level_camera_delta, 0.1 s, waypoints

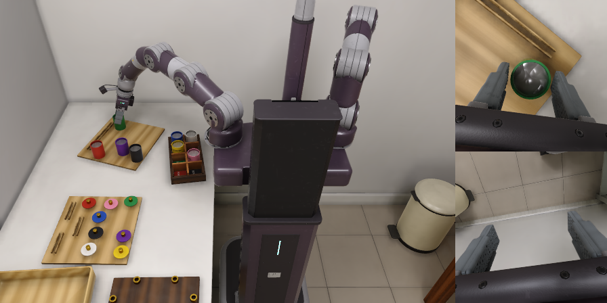R 455 959 1243, 0 100 0, -100 0 -1, 94. L -471 1003 1344, -34 94 -6, -16 1 99, 58. Base. Camera 1072, 1 67 74, 100 -1 0

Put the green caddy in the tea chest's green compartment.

R500500500500500500500 L500499500500500500486 B500500500
